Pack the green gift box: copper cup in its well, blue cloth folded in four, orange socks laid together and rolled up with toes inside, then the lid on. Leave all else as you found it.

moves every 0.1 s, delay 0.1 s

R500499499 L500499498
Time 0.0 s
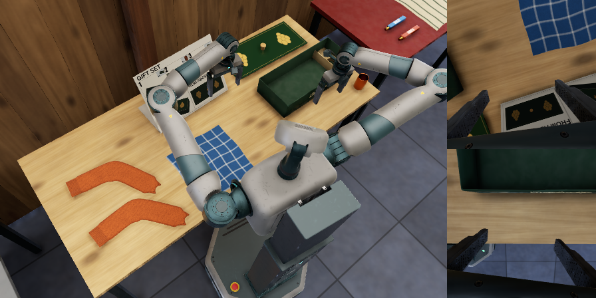C561 R632820495500600500587500549128e701740447 L514814498500600500413500452128e456759437

R500497499 L500497499
R500491498e499494502 L500491499e502493501
R500483498e499485502 L500483499e501485501
R500474498e499476502 L499474498e501476501
R500466498e499471501 L499467498e502471501
R499465498e499471501 L499465498e502470501
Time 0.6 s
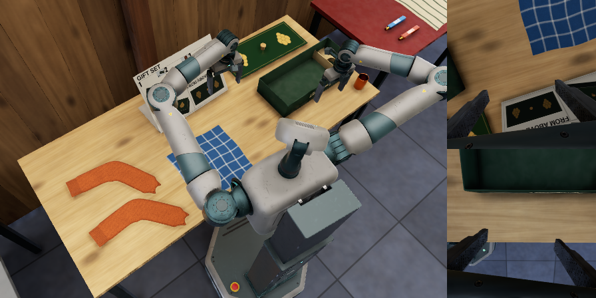C561 R632816495500600500587500549128e701736446 L514810498500600500413500452128e456755437

R499467499e499472502 L500467499e502471501
R500470499e499473502 L500470499e502472501
R500472499e500474502 L500472499e502473501
R500472498e500474502 L500472498e501474501
R500471498e500473502 L500471498e501473501
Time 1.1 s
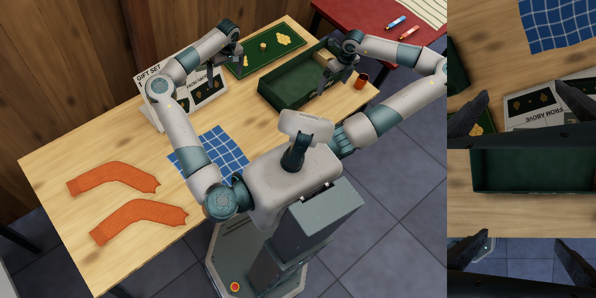C561 R632803495500600500587500549128e701725446 L514797499500600500413500452128e457743437

R500471498e500472502 L500470498e501472501
R500472498e500473503 L499472498e501473501
R499478498e500476504 L499478498e500477501
R499486499 L499486498
hold
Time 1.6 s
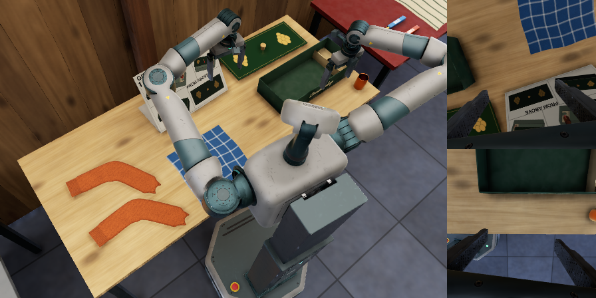C561 R632792495500600500587500549128e701714446 L514786498500600500413500452128e456732437

R500497499 L500497499
hold
hold
hold
hold
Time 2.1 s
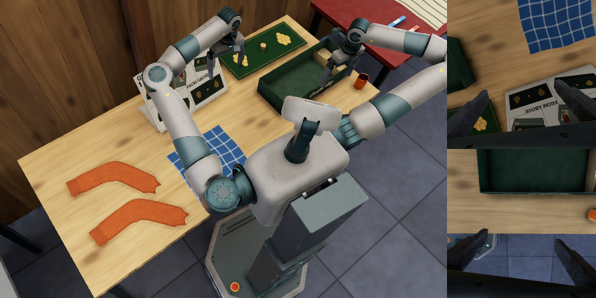C561 R632791495500600500587500549128e701712447 L514785498500600500413500452128e456730437

R493493509501518510500 L484492486498488484500
R488488520501536520500e513507481 L470484474496477468500
R487481532501550529500e516506471 L457471464493467455500
R490475539501555533500e516503465 L453457459492463449500
R500470547500557534500e516501462 L454442457491461448500
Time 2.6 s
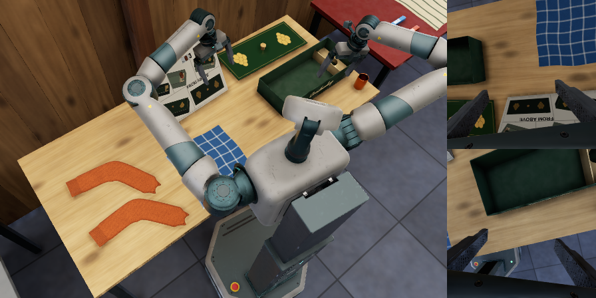C561 R629788502480598505597520514128e704713442 L506780492531595499430522432128e441737428

R512467553500558536500e514500461 L460430459490462447500
R526464557500558537500 L476422468492465445500
R538461559500557537500 L490419478495468442500
R552460558500556538500 L492415485496469441500e468550431
R564460556501555539500 L483412487495470440500e474549430
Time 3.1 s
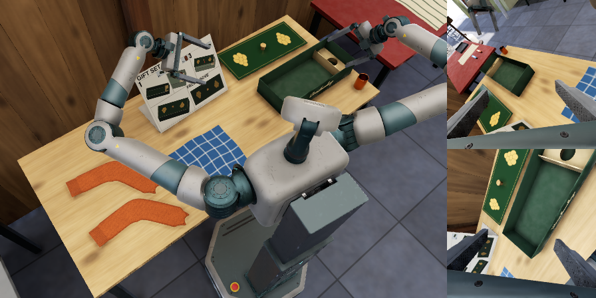C561 R636775523449579535559561448128e709713426 L495753480584551520496542409128e413754397

R578461552502554540500 L467410486493470439500e479544429
R585463548502553541500 L453413484491471439500
R568463553504548545500 L437419482489471440500
R545462561507543549500 L425429481487472440500
R530464566509540552500 L414444480485472440500
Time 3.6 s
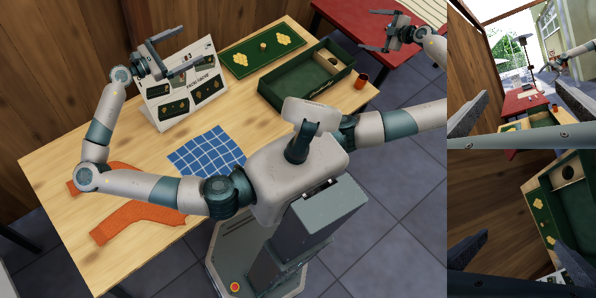C561 R665760544451546574473573437128e713718411 L480720475582485554556508417128e404769369

R528468565508539553500 L406460480483472441500
R536476559507539554500 L401480477481471442500
R544484551507539553500 L399498473480470443500
R552496542506539553500 L400521467479468445500
R556508534505540552500e499533534 L402542462478466447500
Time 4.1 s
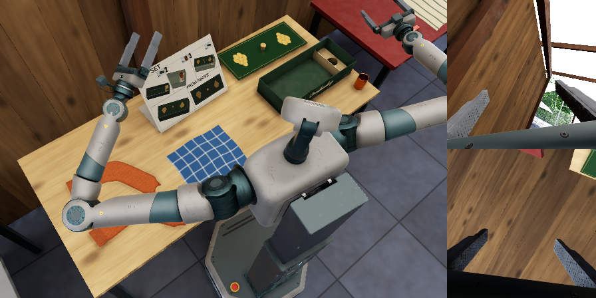C561 R679750568479509597408531477128e715729420 L443708467529458586562439450128e401771338

R558521525505541551500e497534536 L409564454475463451500
R557533516504542550500 L416577446474463454500
R555544504505543548500 L420575442476465452500
R552552492505545546500 L423566440482467448500
R545558477506548543500 L429558437487468444500
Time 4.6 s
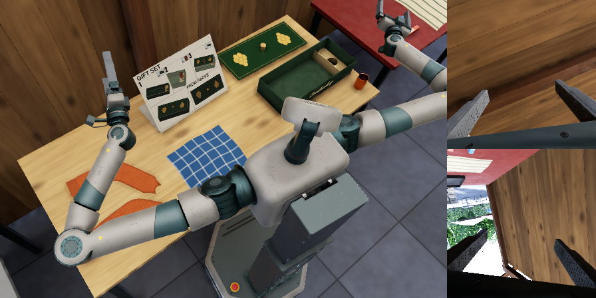C561 R703760576532505595412463531128e714741433 L408732450466492594518402498128e406758310

R538563464506550540500 L439555432491467443500
R527564448506553535500 L454556424492465443500
R519562438507555532500 L469556416492463445500
R516556445510552535500 L486555409492462446500
R516550459515547540500 L502552403491460447500
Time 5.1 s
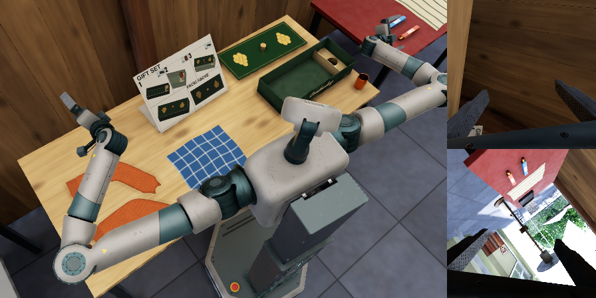C561 R717785560578527556478427565128e709749449 L387754423441542569444417502128e411748297

R514545472520544544500 L520546399490459449500
R509541479523544545500 L535540396488459450500
R501537482524545545500 L549530397487460453500e523479472
R493533484523546543500 L560521399486462455500e527479470
R483529486522548542500 L569511404485464457500e530477469
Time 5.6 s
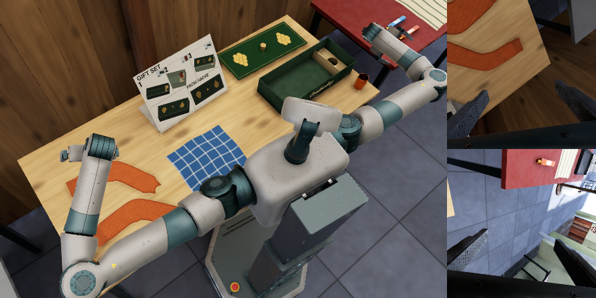C561 R722803549575563520557423530128e705752457 L396771384458586530411467469128e420738284

R476524488520549541500 L571504412486468461500e534476469
R468517491518551540500 L554499437489477471500
R462511495515552539500 L532498464
R456503499512553539500
R454500502509551537486
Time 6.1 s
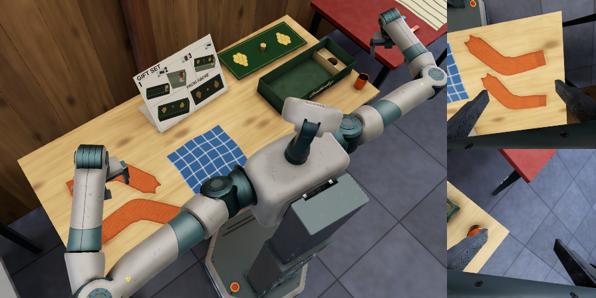C561 R711811545537593502586466461128e702752461 L416772357490599506419495442128e432730272

R462513502506540530500
R474532500504527520485
R484549498502517513500
R489555498501512509500
R492542498501508506500
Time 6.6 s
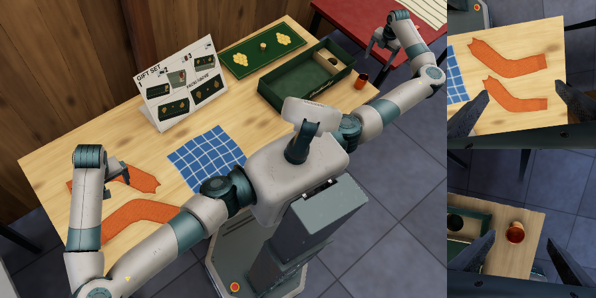C561 R699821546505600499565497424099e702753462 L417773356492600505419496441128e432730272

R495524499
L500500499
hold
hold
hold
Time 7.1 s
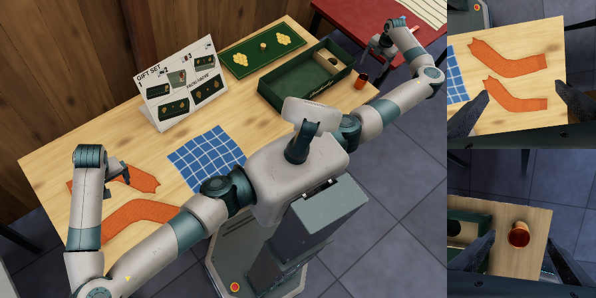C561 R697830546501600500560500420099e702754462 L417773357492600505419496441128e432730272

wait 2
R500498498 L500500498
L500500497
R500497498
hold
R500498499
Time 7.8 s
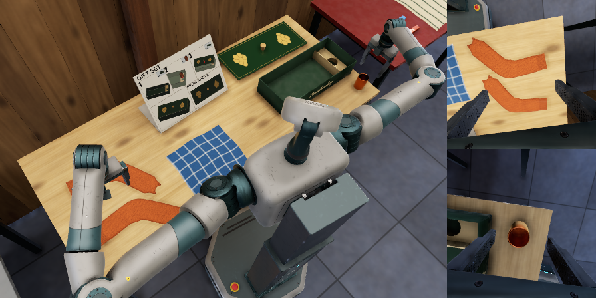C561 R697830546501600500560500420099e702753462 L417773356492600505419496441128e432729272

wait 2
R497504498
R494510496
R490519494
R488526493500500501486
R490531493
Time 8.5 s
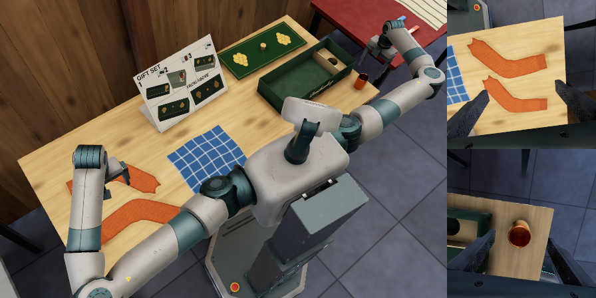C561 R696832546501600500561500420099e702754461 L417773356492600505419496441128e432729272

R492532495500500501482
R495529496
R497522498500500500500
R499513499
R500506499
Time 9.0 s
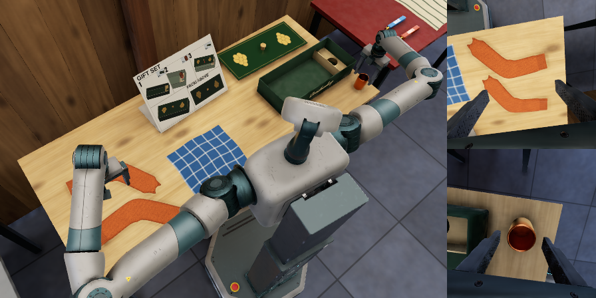C561 R693844544500600500560500420080e701755462 L417773356492600505419496441128e432729272

hold
R500500499500500500460
R500499499500500500460
R500499499500500500460
R500499499500500500490
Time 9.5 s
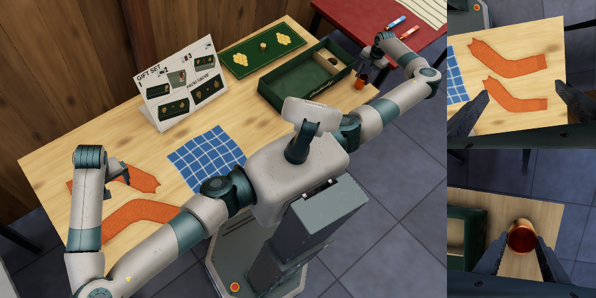C561 R693846544500600500561500420051e701756463 L417773356492600505419496441128e432729272

R500499499500500500490
R500499499500500500490
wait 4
R500487501
R500474504500502500500
R501457510501507500500
R501446517501514500500
R501440523501518500500
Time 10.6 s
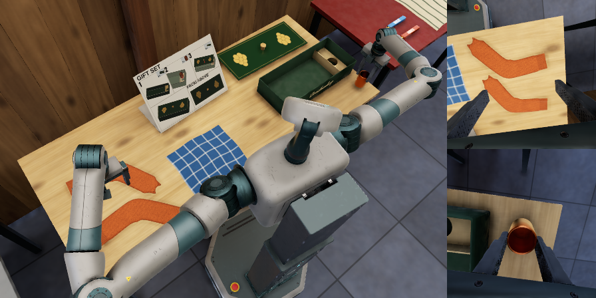C561 R693840545500600500559500419051e701755463 L417773356492600505419496441128e432729272

R501440527500520500500
R500448524500518500500e482496523 Le500500500
R500459519500514500500
R500473512
hold
